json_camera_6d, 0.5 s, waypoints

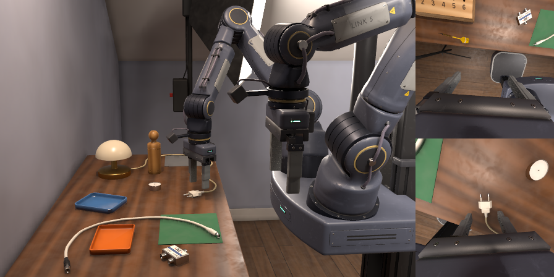R -26 127 1331, -1 97 25, -55 -21 81, 58. L 133 63 785, 0 97 24, -9 -24 97, 110. Base. Camera 490, 0 -97 -24
{"right": {"position": [-0.026, 0.127, 1.331], "rotation": [-0.834, 0.131, -0.535, -0.551, -0.209, 0.808], "gripper": 0.058}, "left": {"position": [0.133, 0.063, 0.785], "rotation": [-0.996, 0.021, -0.087, -0.089, -0.242, 0.966], "gripper": 0.110}, "base": [0.000, 0.000, 0.000]}

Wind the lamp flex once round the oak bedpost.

{"right": {"position": [-0.026, 0.136, 1.335], "rotation": [-0.837, 0.129, -0.532, -0.548, -0.209, 0.810], "gripper": 0.052}, "left": {"position": [0.134, 0.062, 0.785], "rotation": [-0.996, 0.020, -0.087, -0.089, -0.242, 0.966], "gripper": 0.110}, "base": [0.000, 0.000, 0.000]}
